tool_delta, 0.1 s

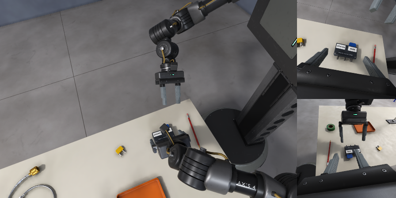R 53 643 421, 4 60 -80, -92 -28 -26, 50. L 27 710 294, -20 74 64, 95 0 31, 110. Camera 787, -5 83 56, 100 6 0

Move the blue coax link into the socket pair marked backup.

L497500503500500500500
